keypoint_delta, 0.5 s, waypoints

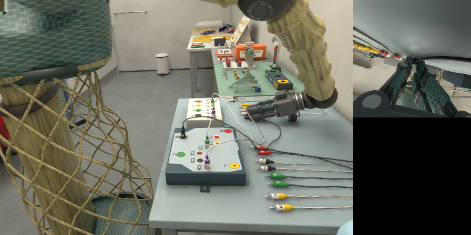R 261 393 819, -87 36 33, -35 0 -94, 11. Base. Camera 424, -3 43 90, 100 7 0

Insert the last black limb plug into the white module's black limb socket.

R447308536544594431556589439 B500500500
